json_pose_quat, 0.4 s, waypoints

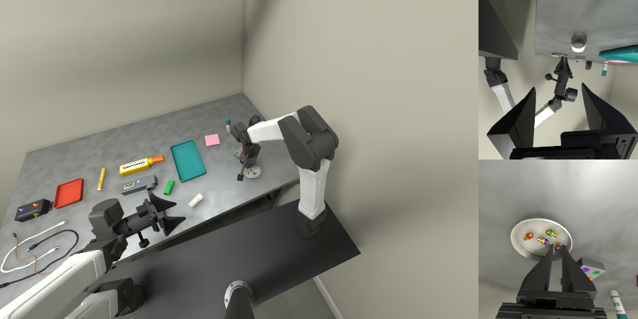R 401 -206 19, 21 -18 -96, 67 74 1, 16. L 259 127 104, 28 -91 -31, 91 36 -20, 75. Camera 21 -24 695, 53 -19 -83, -34 -94 0
{"right": {"position": [0.401, -0.206, 0.019], "rotation": [0.131, 0.359, 0.923, -0.048], "gripper": 0.016}, "left": {"position": [0.259, 0.127, 0.104], "rotation": [0.432, 0.407, 0.701, -0.395], "gripper": 0.075}}

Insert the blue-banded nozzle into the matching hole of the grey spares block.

{"right": {"position": [0.401, -0.207, 0.017], "rotation": [0.130, 0.361, 0.922, -0.048]}}
